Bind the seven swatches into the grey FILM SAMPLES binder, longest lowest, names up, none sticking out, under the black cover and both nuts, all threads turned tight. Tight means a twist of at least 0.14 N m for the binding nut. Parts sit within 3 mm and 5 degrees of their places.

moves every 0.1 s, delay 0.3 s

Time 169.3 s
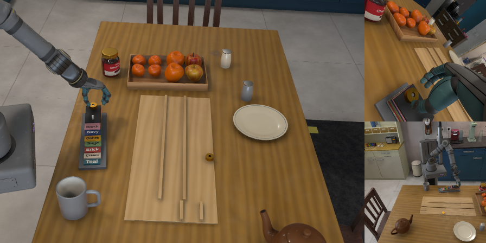C540 R436736549500600499585501553037t513514604i520564606m505564605e365633514

R501499500502435501500
R501500500502435501500e545522514
R501502499501435501500
R501505499501438501500
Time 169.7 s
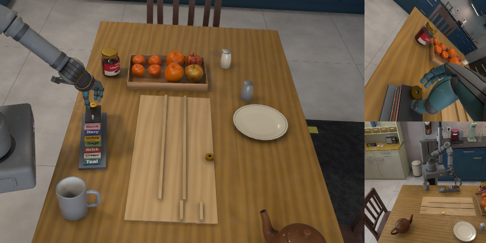C540 R435736549500600498525502597037t513514604i520564606m505564605e372640521

R501507499501456501500
R501509499501476501500
hold
hold
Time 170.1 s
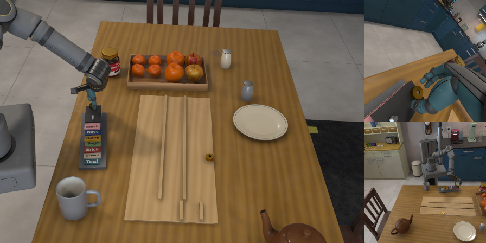C540 R435737549501600499454501589037t513514604i520564606m505564605e385647524

hold
hold
Rt503512501i498499500m498491501
Rm498493502
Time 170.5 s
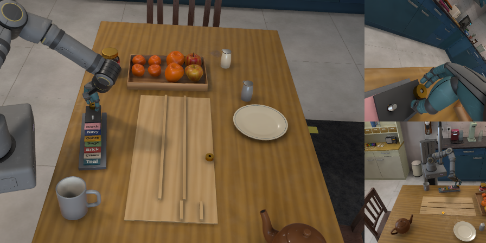C540 R435739549500600500443500582037t513514604i520564606m505564605e387649525

Rt502512501m498493502
R501500499t501511500m500491500
Rt502517497m500490499
Rt502521495m500489498
Rt502523493m500489497
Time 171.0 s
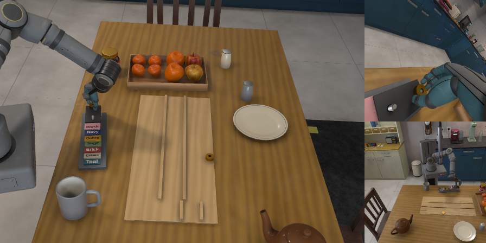C540 R435739549500600500443500582024t515524606i518563606m503557608e387649525

Rt501523493
Rt500521493
Rt499520493i499497499
hold
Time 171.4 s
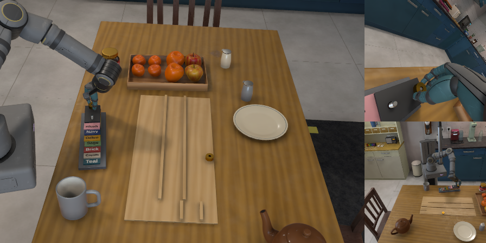C540 R435739549500600500443500582018t516530606i518565606m502557609e387649525

hold
R499500501t500501499i500499500m501494498
R497500501t501500500i501500500m500499500
R497500502t500499500i500501500m500501500e494503502
R496500501i500503501m500502500e494503502
R498498501t500501499i500504500m500503499e496501501
R499496500t500500499i500504500m499503499
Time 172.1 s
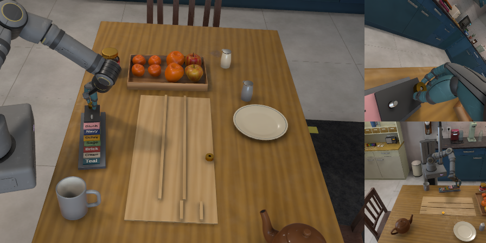C540 R434739550500600500443500582021t516527606i518565605m502558609e387649525

R500493500t499490498i501508500m501507498
R500491499t497487498m502505498
R500492499t497489498i502504500m503501498
Rt498496499i501499499
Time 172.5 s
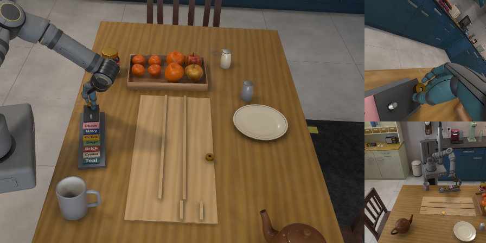C540 R434738550500600500443500582027t516525606i518569605m501561608e385649525

Rt499501500i501497500m502498499
Ri501496500m501498499
Ri501496500
Ri500495500
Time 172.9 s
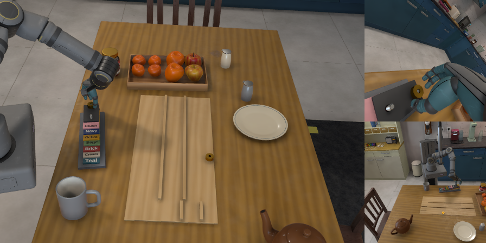C540 R433736550500600500443500582040t513515604i519573605m504563606e385648524

Ri500495500
Ri500495500
Rt500504500i500496500m500494500
Rt500510500i500492500m500489500
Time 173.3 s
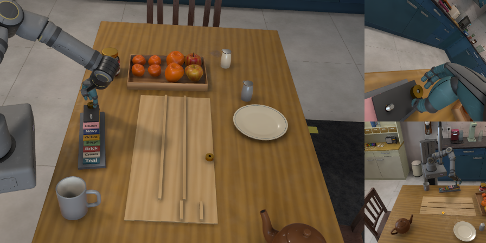C540 R433736550500600500443500582035t513517604i520568605m505562605e385648524

Rt500511500i500488500m500488500
Rt500510500i500488500m500494500
Rt500503500i500494500m500496500
Rt500503500i500494500
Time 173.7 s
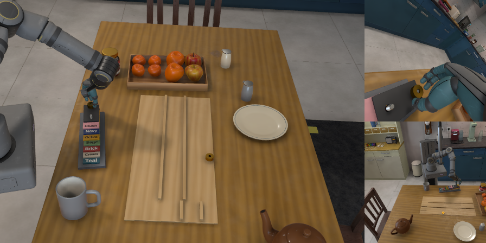C540 R433736550500600500443500582023t513522604i520561605m505555606e385648524

Rt500507498i499496499m500495498
Rt500501500i500497500m500499500
Rt499500500
hold
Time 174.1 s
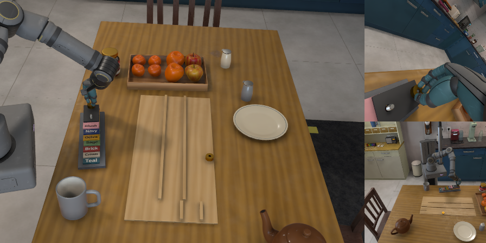C540 R433736550500600500443500582009t513528605i520551606m505549606e385648524

Rm500501500
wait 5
R500500500
R499501501
R499503501
R499504500
R500506499
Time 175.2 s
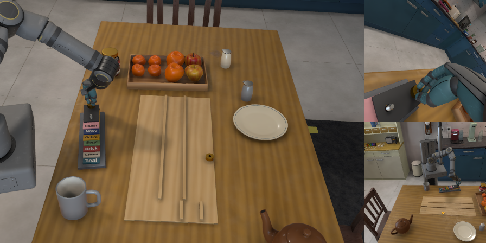C540 R433736550500600500443500582006t512530604i520549606m505549605e385648524

R501508499i500501500
R501511499
R501513498
R501513498499500500500
